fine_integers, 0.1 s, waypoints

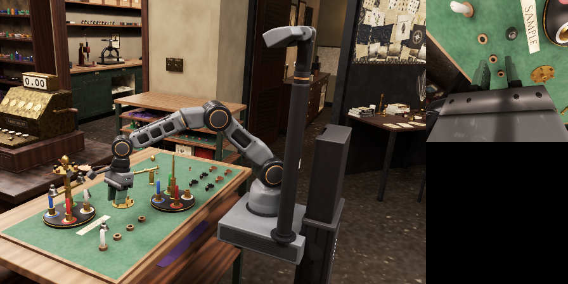R 485 388 142, 4 16 -99, 97 -23 0, 31. Base. Camera -301 1276 731, 41 -86 -30, -90 -44 4
48546,38830,14216,-23777,-18833,-2045,3102,0,0,0

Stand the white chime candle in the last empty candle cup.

47746,41575,13571,-23307,-19261,-2040,3102,-25,0,-10
